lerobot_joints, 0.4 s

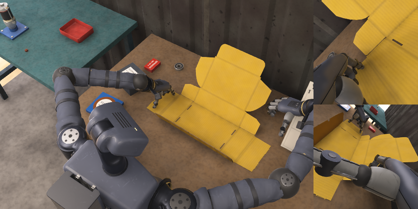R joints 89 45 -75 49 124 -89 -74, 625 -315 153, 2 14 -99, 15 98 14, 66, tips 122 1 32, 23 80 105, 5 84 111, -13 78 106, -32 68 91. L joints 94 54 -108 107 57 -47 53, 574 210 12, 3 -1 -100, -96 27 -3, 72, tips 12 15 122, 14 -100 125, 7 -44 67, -10 -42 59, -22 -41 54. Torso joints 556. Base. Camera -309 -531 1370, 47 43 -77, 58 -81 -9
{"right_j1.pos": 88.9, "right_j2.pos": 44.8, "right_j3.pos": -74.6, "right_j4.pos": 49.3, "right_j5.pos": 123.6, "right_j6.pos": -89.0, "right_j7.pos": -73.8, "right_grip.pos": 69, "right_thumb_x.pos": 122.0, "right_thumb_y.pos": 0.9, "right_thumb_z.pos": 31.7, "right_index_x.pos": 22.9, "right_index_y.pos": 80.4, "right_index_z.pos": 105.2, "right_middle_x.pos": 4.7, "right_middle_y.pos": 84.3, "right_middle_z.pos": 111.0, "right_ring_x.pos": -13.4, "right_ring_y.pos": 78.5, "right_ring_z.pos": 105.6, "right_little_x.pos": -32.2, "right_little_y.pos": 68.3, "right_little_z.pos": 90.7, "left_j1.pos": 93.9, "left_j2.pos": 54.3, "left_j3.pos": -108.3, "left_j4.pos": 107.1, "left_j5.pos": 56.8, "left_j6.pos": -46.7, "left_j7.pos": 53.1, "left_grip.pos": 75, "left_thumb_x.pos": 12.2, "left_thumb_y.pos": 15.3, "left_thumb_z.pos": 121.7, "left_index_x.pos": 13.9, "left_index_y.pos": -100.1, "left_index_z.pos": 125.4, "left_middle_x.pos": 6.5, "left_middle_y.pos": -43.8, "left_middle_z.pos": 67.3, "left_ring_x.pos": -10.4, "left_ring_y.pos": -41.5, "left_ring_z.pos": 59.5, "left_little_x.pos": -21.8, "left_little_y.pos": -40.8, "left_little_z.pos": 53.6, "t1.pos": 556.0, "forward.pos": 0.0, "left.pos": 0.0, "turn_left.pos": 0.0}

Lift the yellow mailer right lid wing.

{"right_j1.pos": 89.0, "right_j2.pos": 43.9, "right_j3.pos": -74.8, "right_j4.pos": 48.0, "right_j5.pos": 123.4, "right_j6.pos": -89.3, "right_j7.pos": -74.1, "right_grip.pos": 81, "right_thumb_x.pos": 31.2, "right_thumb_y.pos": -15.4, "right_thumb_z.pos": 120.1, "right_index_x.pos": 15.0, "right_index_y.pos": 105.3, "right_index_z.pos": 123.5, "right_middle_x.pos": 6.0, "right_middle_y.pos": 44.3, "right_middle_z.pos": 77.6, "right_ring_x.pos": -10.1, "right_ring_y.pos": 40.8, "right_ring_z.pos": 73.9, "right_little_x.pos": -23.5, "right_little_y.pos": 41.7, "right_little_z.pos": 69.5, "left_j1.pos": 91.5, "left_j2.pos": 54.4, "left_j3.pos": -109.0, "left_j4.pos": 106.6, "left_j5.pos": 53.3, "left_j6.pos": -44.7, "left_j7.pos": 55.1, "left_grip.pos": 59, "left_thumb_x.pos": 15.5, "left_thumb_y.pos": 4.1, "left_thumb_z.pos": 125.8, "left_index_x.pos": 15.2, "left_index_y.pos": -97.7, "left_index_z.pos": 126.2, "left_middle_x.pos": 6.5, "left_middle_y.pos": -43.8, "left_middle_z.pos": 67.2, "left_ring_x.pos": -10.5, "left_ring_y.pos": -41.6, "left_ring_z.pos": 59.4, "left_little_x.pos": -21.3, "left_little_y.pos": -40.8, "left_little_z.pos": 53.4, "t1.pos": 554.8, "forward.pos": 0.0, "left.pos": 0.0, "turn_left.pos": 0.0}
